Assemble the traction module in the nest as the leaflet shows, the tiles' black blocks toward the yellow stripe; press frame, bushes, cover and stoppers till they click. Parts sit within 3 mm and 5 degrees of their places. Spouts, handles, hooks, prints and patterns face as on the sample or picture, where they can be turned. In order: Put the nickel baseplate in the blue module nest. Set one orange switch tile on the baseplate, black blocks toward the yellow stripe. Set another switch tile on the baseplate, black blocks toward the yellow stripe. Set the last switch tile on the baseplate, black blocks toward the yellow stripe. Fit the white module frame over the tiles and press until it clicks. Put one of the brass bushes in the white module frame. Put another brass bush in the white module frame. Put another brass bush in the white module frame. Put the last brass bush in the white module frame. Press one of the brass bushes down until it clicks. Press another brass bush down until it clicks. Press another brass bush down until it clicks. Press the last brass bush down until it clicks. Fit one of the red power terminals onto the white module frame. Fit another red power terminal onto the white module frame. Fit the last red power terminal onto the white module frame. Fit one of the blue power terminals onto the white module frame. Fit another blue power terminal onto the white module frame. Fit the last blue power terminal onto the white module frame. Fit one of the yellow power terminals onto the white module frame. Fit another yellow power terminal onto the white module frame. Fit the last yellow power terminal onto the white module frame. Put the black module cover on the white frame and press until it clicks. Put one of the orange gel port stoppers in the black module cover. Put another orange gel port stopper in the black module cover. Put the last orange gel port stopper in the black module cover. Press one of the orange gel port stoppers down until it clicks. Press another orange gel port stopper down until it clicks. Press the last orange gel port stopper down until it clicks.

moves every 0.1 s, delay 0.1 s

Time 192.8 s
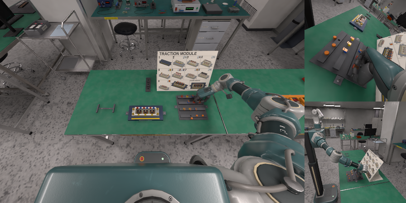C560 R587666343499599487400499500003t518533606i519559608m506544569r490540562l479539556e603579284 E500560

R499493499
R499487498
R498481499m500501499r500501498l500500499
R496478498
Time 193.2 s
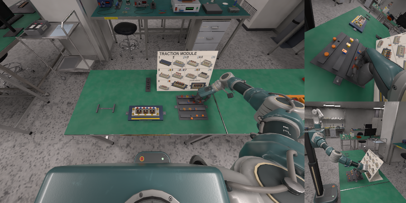C560 R587662343499599487400499500003t518533606i518558608m507544567r490541560l479540554e604578283 E500560

R486475498e508486497
R474474496e509484495
R461479494
R453486493
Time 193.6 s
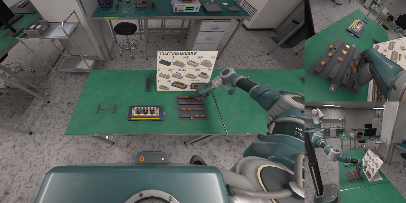C560 R580653343499599487400499500003t518533606i518558608m507544566r490542559l478540554e608572280 E500560

R447491493
R445495493
R443498493e494500509
R441499492
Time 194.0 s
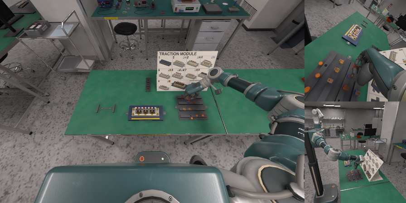C560 R556650340500599487400499500003t518533606i518558608m507544566r490542559l478540554e608571281 E500560

R441499492
R442499492
R446499493e485505517
R450499493e484503518
